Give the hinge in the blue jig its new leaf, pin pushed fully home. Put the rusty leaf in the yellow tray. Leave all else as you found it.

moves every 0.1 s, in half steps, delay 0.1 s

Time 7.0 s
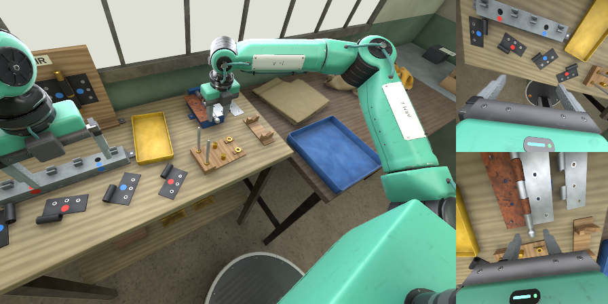C553 R506625378500600500586500551048e600559377 L439591303501600499581500559110e430550210

R503518497
hold
hold
R502498499498500501466
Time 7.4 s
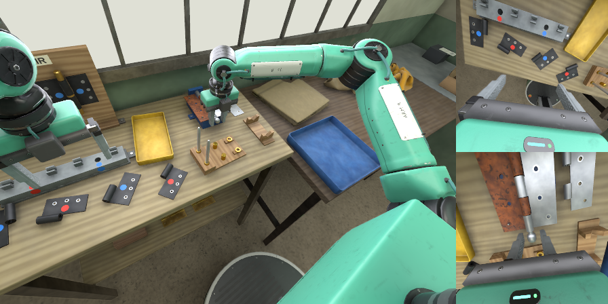C553 R506629378500600500586500551035e600562378 L439591303501600499581500559110e430550210

hold
hold
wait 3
R508500491e500492497
R513500478e506490498
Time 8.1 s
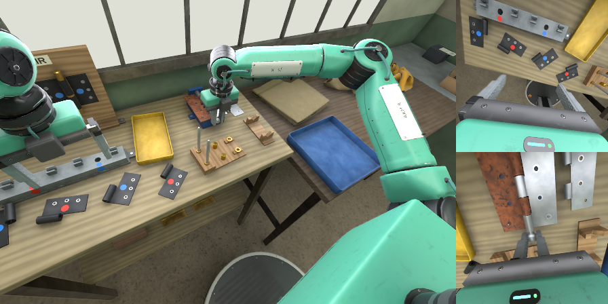C553 R506629378500600499586501551018e600562378 L439591303501600499581500559110e430550210

R523500459
R533500446500500500500
R538498437
R541498431
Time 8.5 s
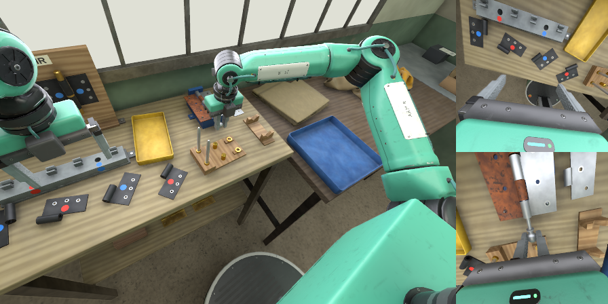C553 R511629369499600500586500551018e605559377 L439591303501600499581500559110e430550210

R540498430
R540498432e519488497
R536498441e515486496
R528498453
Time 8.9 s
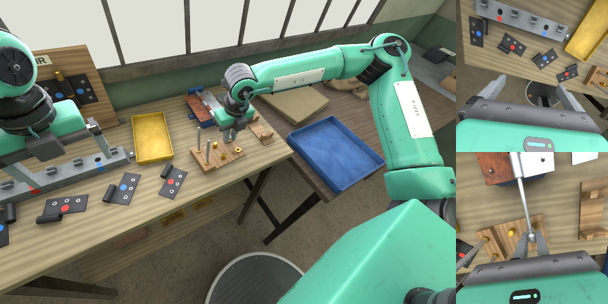C553 R519629356499600500586500551018e610556377 L439591303501600499581500559110e430550210

R517498470
hold
hold
hold
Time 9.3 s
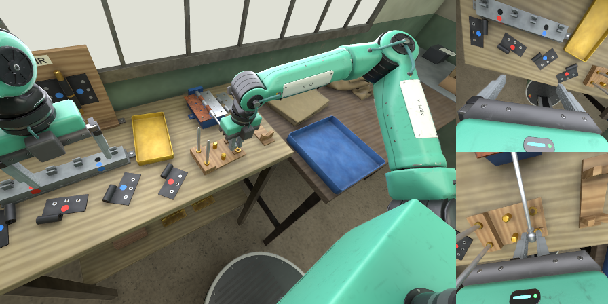C553 R522629352500600500586500551018e611555377 L439591303501600499581500559110e430550210

R502504499503500503500
R502508499507500505513
R502506499
hold
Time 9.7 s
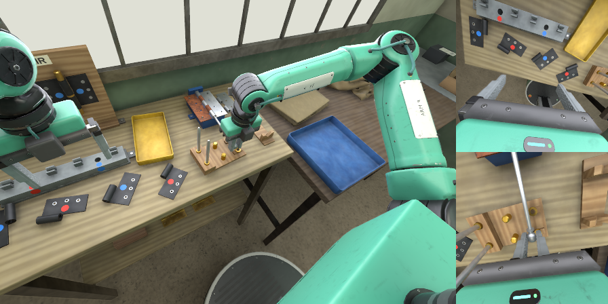C553 R522630352498600502586501551028e611555377 L439591303501600499581500559110e430550210

hold
hold
hold
R500476506
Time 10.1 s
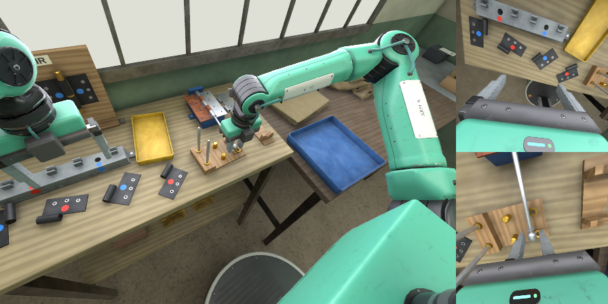C553 R522630352498600503586501551031e611555377 L439591303501600499581500559110e430550210

R493456514
R485448529
R473454546
R463472565499500498500e475502498
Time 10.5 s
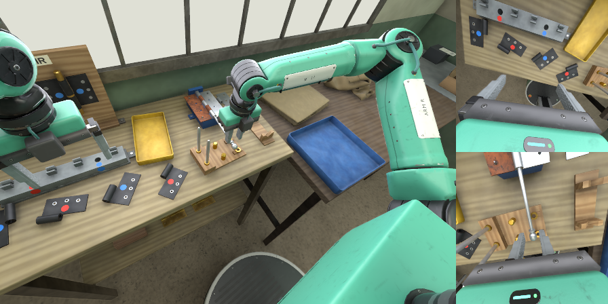C553 R518621358498600503586501551031e610553376 L440591303500600499581500559110e430550210

R455488580e463512500
R452498585499500498500e454520502
R452500585497500500500e449524501
R452498585497500500500e443524498
